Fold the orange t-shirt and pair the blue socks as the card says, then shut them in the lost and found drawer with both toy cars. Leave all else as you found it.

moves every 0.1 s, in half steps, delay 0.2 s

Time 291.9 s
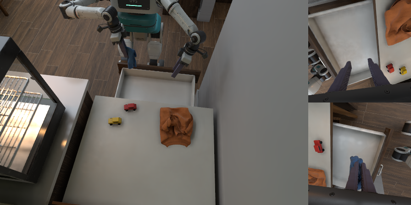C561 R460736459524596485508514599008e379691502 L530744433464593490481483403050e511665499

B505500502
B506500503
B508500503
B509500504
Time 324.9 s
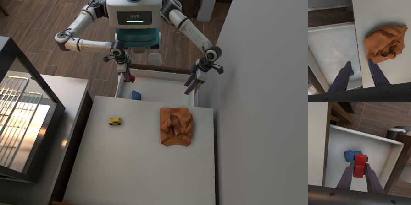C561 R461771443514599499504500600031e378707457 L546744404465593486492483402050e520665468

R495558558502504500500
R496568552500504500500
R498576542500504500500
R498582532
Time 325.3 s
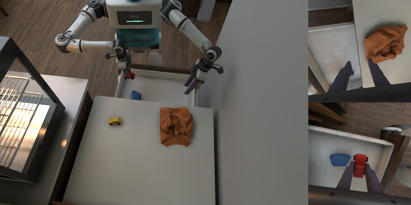C561 R460782457513599499507500600031e376712459 L546744404465593486492483402050e520665468

R500584520500502500500
R500580510e503538507
R499564504
R500544500
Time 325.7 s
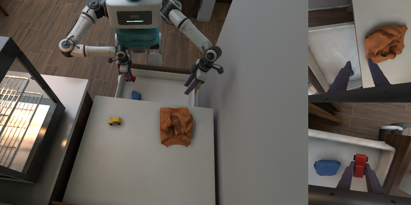C561 R459800463513599499509500600031e376722460 L546744404465593486492483402050e520665468

R500522500
hold
hold
hold
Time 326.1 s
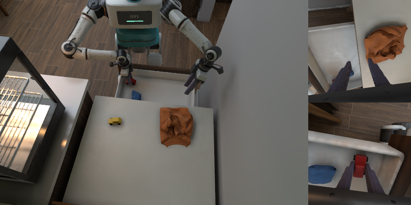C561 R459809463513599498509500600031e377727461 L546744404465593486492483402050e520665468

hold
R500500500
R500504500
R500508500
R500508500
R500508500
R500510500
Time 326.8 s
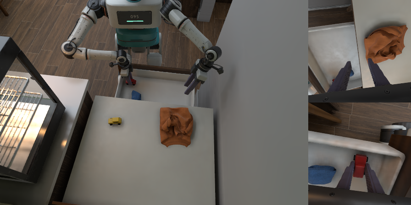C561 R459810463513599498509500600031e377728461 L546744404465593486492483402050e520665468

R500510500
R500510500
R500508500
R500510500
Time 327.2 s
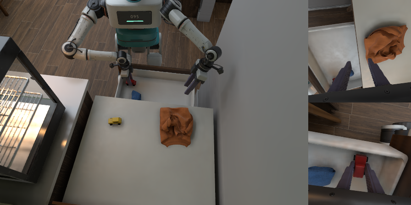C561 R459812463513599498509500600031e377729461 L546744404465593486492483402050e520665468

R500514500
R500500500
hold
hold
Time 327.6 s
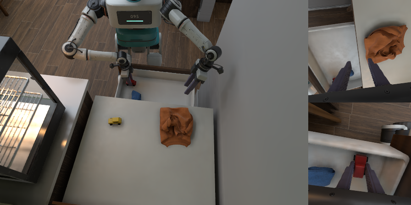C561 R460812463514599498509500600032e377729461 L546744404465593486492483402050e520665468

hold
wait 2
R500500500500500500519
hold
hold
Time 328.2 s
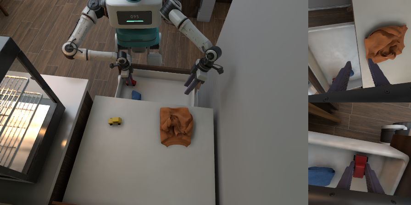C561 R460812463513599498509500600031e377729461 L546744404465593486492483402050e520665468

hold
hold
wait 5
R498488502
R496466501500500498500
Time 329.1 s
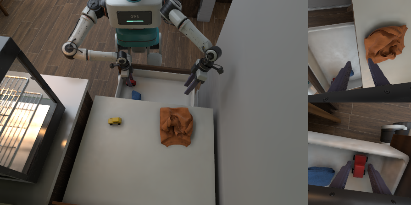C561 R460812463513599498509500600050e377729461 L546744404465593486492483402050e520665468

R496442499500498498500
R496418497500492500500
R496404489498484502506
R494398478495476503500
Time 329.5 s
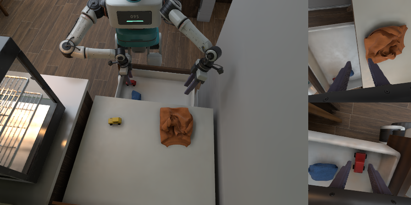C561 R459803463514599499508500600050e375726461 L546744404465593486492483402050e520665468

R492404468495470505511
R491418464493466505500
R489432459493466505505
R490444455493468507500
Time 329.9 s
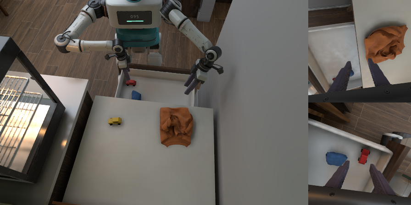C561 R457781457512599497488504599061e374713459 L546744404465593486492483402050e520665468

R490452453491468506505e502462498
R489454451491468506500
R487458449491468506505
R488462447491468506500
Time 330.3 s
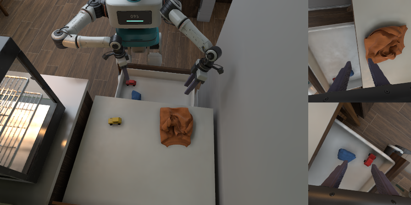C561 R455767446509599493461510592071e374703459 L546744404465593486492483402050e520664468

R486462442491468506506
R487466441491466506500
R487470441491466506505
R487474441491468506500
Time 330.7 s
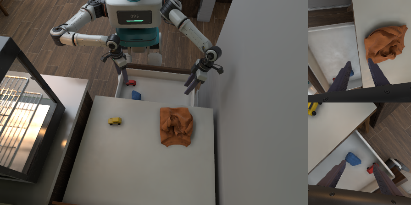C561 R452760436507599489442513580082e374700459 L546744404465593486493483402050e520664468

R487478439491468506505
R490484437489468506500
R490490437489468506503
R490494437490468508500
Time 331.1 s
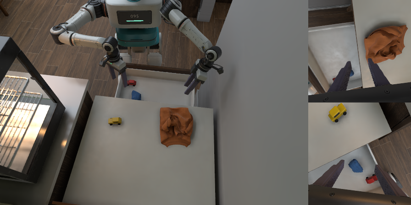C561 R449755422505599484423514562092e375697459 L546744404465593486492483402050e520664468

R490500435490468508500
R492504435492468509500
R492506433492468511504
R493508431490468510500
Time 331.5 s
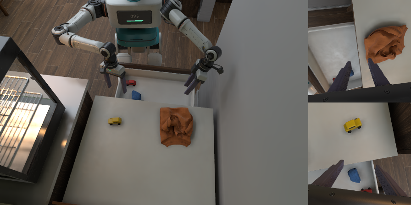C561 R447754408504598479410513541095e378697458 L546744404465593486492483402050e520664468

R493512429490468510500
R495516428490468508500
R496520426490468508505
R496524426490468510500
